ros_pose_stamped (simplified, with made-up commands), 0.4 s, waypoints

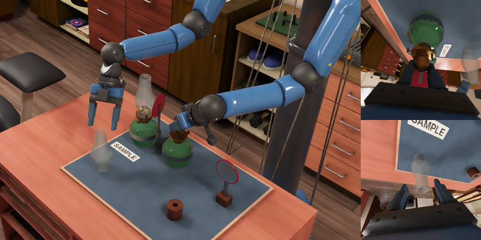R 657 -225 949, 41 28 -87, -57 82 -1, 66. L 460 -80 940, -10 -67 -73, 99 -14 0, 37. Base. Camera 1351 814 1897, -57 -57 -60, -74 67 6
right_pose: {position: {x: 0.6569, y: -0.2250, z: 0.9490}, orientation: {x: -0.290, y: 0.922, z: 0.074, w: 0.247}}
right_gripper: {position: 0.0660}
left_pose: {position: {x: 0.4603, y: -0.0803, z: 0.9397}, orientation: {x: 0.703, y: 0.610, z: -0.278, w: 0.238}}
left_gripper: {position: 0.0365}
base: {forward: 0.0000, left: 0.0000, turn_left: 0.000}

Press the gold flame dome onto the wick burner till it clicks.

right_pose: {position: {x: 0.6569, y: -0.2251, z: 0.9489}, orientation: {x: -0.290, y: 0.922, z: 0.074, w: 0.247}}
left_pose: {position: {x: 0.4605, y: -0.0815, z: 0.9242}, orientation: {x: 0.703, y: 0.610, z: -0.277, w: 0.238}}
left_gripper: {position: 0.0266}
base: {forward: 0.0001, left: 0.0000, turn_left: 0.000}
